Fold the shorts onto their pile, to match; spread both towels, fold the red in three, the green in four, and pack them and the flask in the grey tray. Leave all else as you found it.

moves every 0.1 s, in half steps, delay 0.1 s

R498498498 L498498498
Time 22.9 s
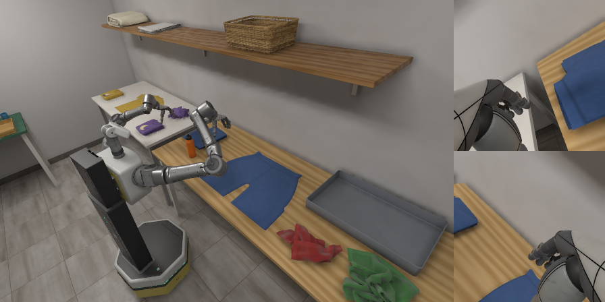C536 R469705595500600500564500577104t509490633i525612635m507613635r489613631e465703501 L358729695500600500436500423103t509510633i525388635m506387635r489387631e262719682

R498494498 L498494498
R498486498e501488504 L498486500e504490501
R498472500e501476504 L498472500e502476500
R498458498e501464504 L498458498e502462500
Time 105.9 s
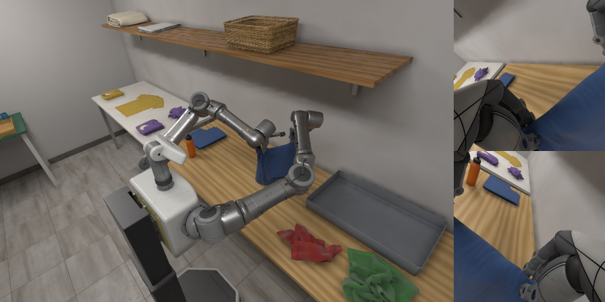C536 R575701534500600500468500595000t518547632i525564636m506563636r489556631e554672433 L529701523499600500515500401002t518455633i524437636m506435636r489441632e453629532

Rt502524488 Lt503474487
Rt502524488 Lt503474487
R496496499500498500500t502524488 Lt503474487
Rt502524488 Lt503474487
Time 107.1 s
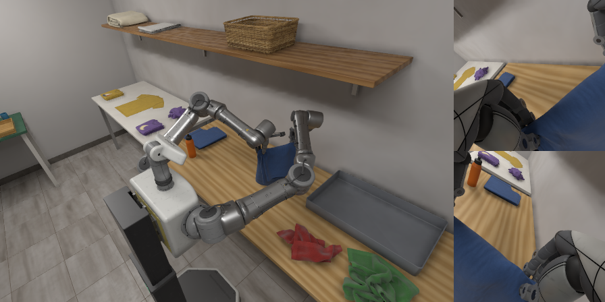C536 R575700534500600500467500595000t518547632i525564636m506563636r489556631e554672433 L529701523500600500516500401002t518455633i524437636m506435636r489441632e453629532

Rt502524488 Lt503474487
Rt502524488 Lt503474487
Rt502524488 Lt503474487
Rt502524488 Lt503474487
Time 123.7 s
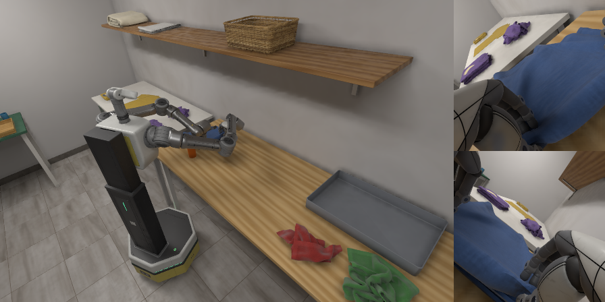C536 R465766684474591531437459566020t516533634i525569635m507569635r488569631e476720570 L427767655500600500555500417025t515469635i525428635m507428635r489430631e363685660

R501496494t500499500i500501500m500501500r500501500 L501498494t500501500i500496500m500497500r500498500e503516494
Rt499495500i500505500m500505500r500504500 Lt499504500i500494500m500495500r500496500
R498494498t499493500i500507500m500507500r500507500 L498500498t499506499i500497500m500493499r500494500
Rt498490500i500510500m500510500r500510500 Lt499509499i500495500m500489499r500491500
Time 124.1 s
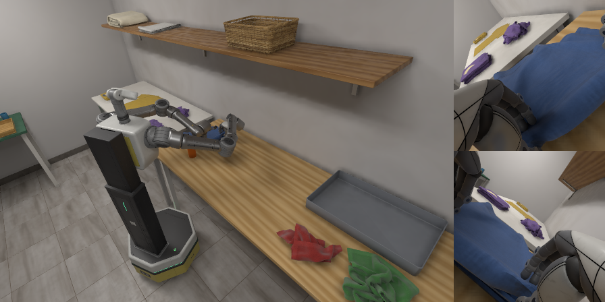C536 R466766683474591531437459566026t515530634i525572635m507572635r488572632e477720569 L428767654500600500555500417034t515472635i525421635m507422635r489425631e363687659

Rt498490500i500510500m500510500r500511500 Lt499508500i500496500m500489499r500492500
Ri500507500m500507500 Lm500497501
Lm500502501
Lt500501500
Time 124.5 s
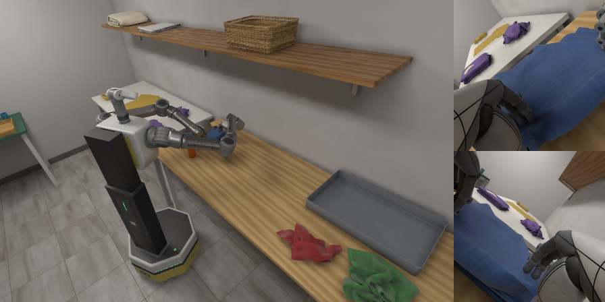C536 R466765683474591531437459566048t513519634i525583635m507583635r488584632e477720569 L428767654500600500555500417050t513481634i525417635m507413635r488416631e363687659

Rt500499500
Lm500502500
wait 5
Lm499500501
hold
hold
hold
R496478497494502497500t500499500i500501500m500501500r500501500 L496478501t500501500i500499500m500499500r500499500
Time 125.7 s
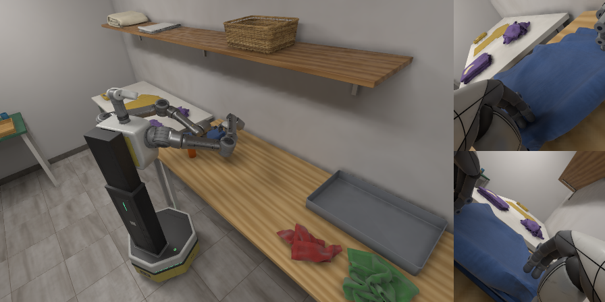C536 R466765683474591531437459566049t513518634i525583635m507583635r488584632e477720569 L428767654500600500555500417049t513482634i525417635m506417636r488416631e363687659

R496456497491502494500t500498500i500502500m500502500 L497456504r500498500
R499428496485506490500t500497500i500503500m500503500r500502500e520436503 L497432508t500503500i500497500m501497499r500497500e499448504
R499416492482508487500t500499500i500502500m500501500e513454506 L496418510t500501500i500499500m501499499r500499500e500426500
R503410484482514487500t500498500i500502500m500502500r500503500e519424493 L494412511500504500500t500503500i500497500m500497500r500498500e493428505
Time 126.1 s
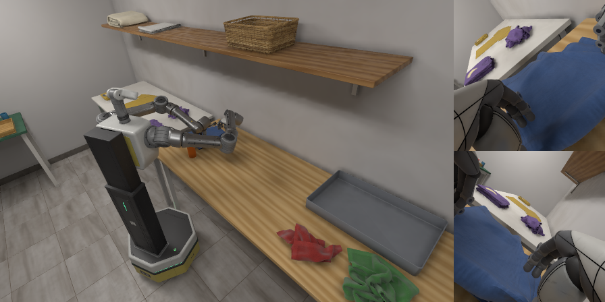C536 R466756683479595525437468571053t513516634i525586635m507586635r488586631e479713569 L428757655500600500555500417052t513484634i525415635m506415635r488414631e363681661

R502420478483518491500r500502500e519420483 L496416514500508500500t500501500i500499500m500499500e491434505
R509422469485524492500t500497500i500502500m500502500r500502500 L495422515500510500500t500503500i500497500m500497500r500497500e489434502
R510426461487524494500t500499500 L496426514500512500500t500501500i500499500m500499500r500499500e489420492
R514428452489526494500t500498500i500502500m500502500r500502500 L493428515500512500500t500503500i500498500m500498500r500498500e488412486
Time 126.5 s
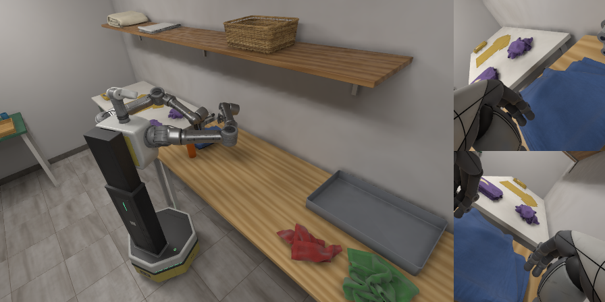C536 R468740677489598515446481582057t513514634i525587635m507587635r488588631e483698564 L428741658500600500550500414057t513486634i525412635m507412635r488412631e361666662

R515430444489526494500 L492428515500512500500t500501500e486422488
R517434434487524494500t500498500i500502500m500502500r500502500 L491430517500510500500t500502500i500498500m500498500r500498500e482446499
R520438426487524494500 L491436519500512500500e479460507
R523442419487524494500t500498500i500502500m500502500r500502500 L490442523500512500500t500502500i500498500m500498500r500498500
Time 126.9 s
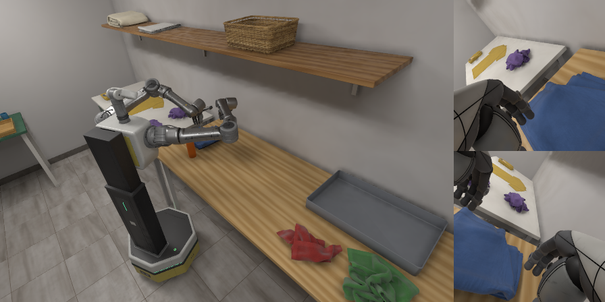C536 R472726665495600509461490592060t512513634i525589635m507589635r488590631e484684553 L427727662500600500543500410060t512487634i525411635m506411635r488410631e357649661

R526448415487524494500 L491446521500512500500
R522460425488520496500t500498500i500502500m500502500 L491458517500508500500t500502500i500498500m500498500r500498500
R515472442492514497500 L492470511500506500500
R507486469496508499500 L495486505
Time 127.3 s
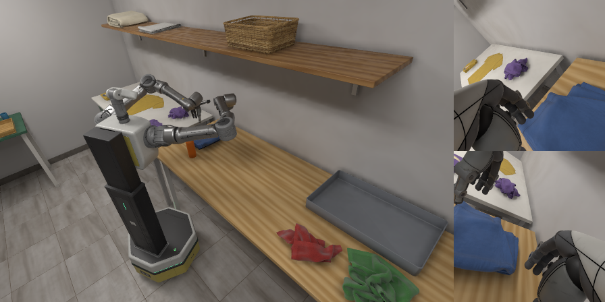C536 R478717649500600501476499597064t512511634i525591635m507591635r488592631e481670538 L425717666500600500536500407064t512489634i525409635m507409635r488408631e352643663

R502494488
L498498502
hold
R496496499i500499500 L494498501500502500500
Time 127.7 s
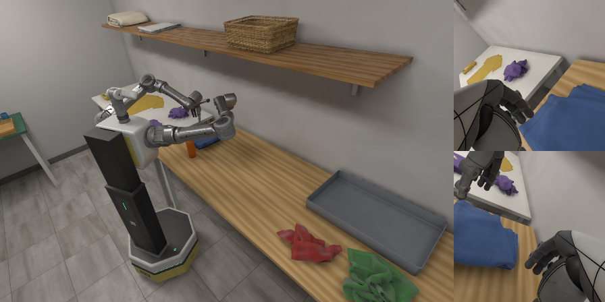C536 R479716646500600500478500598065t512510634i525592635m507592635r488592631e480666534 L425716667500600500535500406065t512490634i525408635m507408635r488408631e351642664

R489496502500502498500 L478496509500506500500
R480496509500506498500t500501500m500499500r500499500 L460496520500512500500
R469498515500508500500i500499500 L437496538500518500500
R462498520500510500500t500502500i500498500m500498500 L419496550500524500500
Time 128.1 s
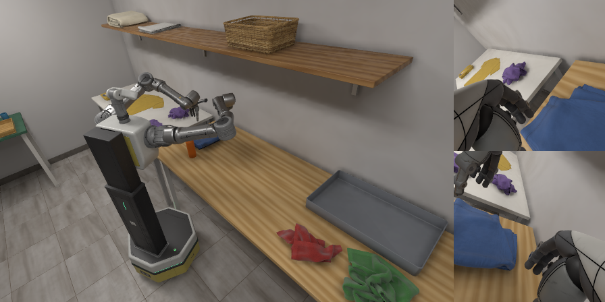C536 R477716647500600500481500598064t512510634i525591635m507591635r488591631e480666535 L421716669500600500530500404065t512490634i525408635m507408635r488408631e347640667

R458498522500512500500t500503500m500499500 L410496556500526500500
R458498522500512500500t500508500i500495500m500498500r500498500 L410494554500526500500t500501500r500499500e401482559
R458498520500512500500t500501500i500499500m499500500 L412494553500526500500e398486552
R459498518500512500500t500506500i500496500m500497500r500498500 L412494553500526502500e395492550
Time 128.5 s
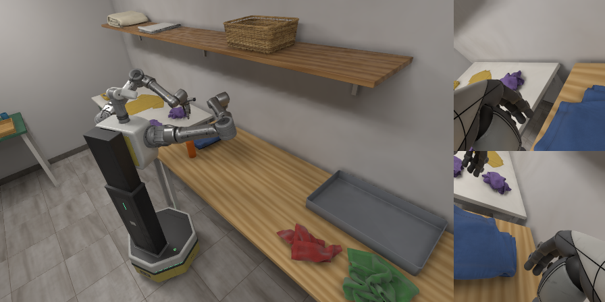C536 R469716652500600500489500599057t513515634i525587635m507590635r488590631e481669539 L403715681501600500512500401065t512490634i525408635m507408635r488407631e328636681

R460498520500512500500t500498500i500501500m500498500 L412496555500526502500e389500547
R460498522500512500500t500499500i500499500r500498500 L412496557500526500500i500499500m500499500e384502540
R458498522500512498500t500498500m500499500 L410498556500526500500
R458498520500512498500t500501500i500499500m500498500 L410494554500526500500
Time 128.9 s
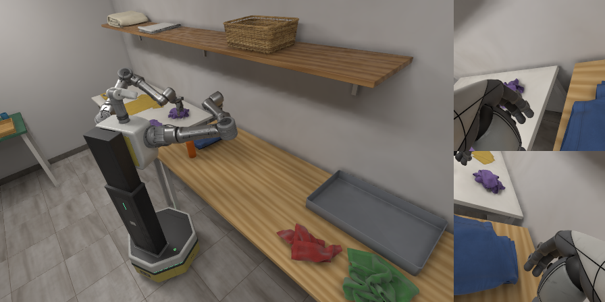C536 R461716656500600500498500600056t513515634i525587635m507588635r488588632e483673544 L385715692500600500492500400066t512490634i525408635m507408635r488407631e304635690

R458498520500512500500t500503500i500498500m500499500r500499500 L410494554500526500500
R460496520500512500500t500508500i500496500m500498500r500498500 L412494555500526500500t500501500e375516510
R460498520500512500500t500501500i500499500m500499500 L412496555500526500500e376516500
R460500520500512500500t500505500i500497500m500497500r500498500 L412496555500526500500e378518492
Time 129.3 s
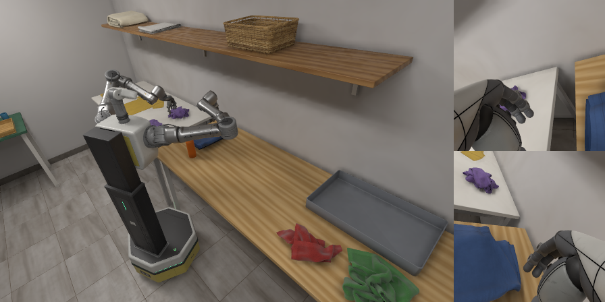C536 R453716661500600500507500600049t513519634i525584635m507586635r488586632e484677552 L368714703500600500473500404067t512491634i525408635m507407635r488407631e278638694

R460498520500512500500t500498500i500501500m500498500 L412496555500526500500e381520485
R458498520500512500500t500499500i500499500r500498500 L412494555500526500500i500499500m500499500r500499500
R458498520500512500500m500499500 L410494554500526500500
R460498520500512500500t500501500i500498500m500498500r500498500 L410494554500526500500
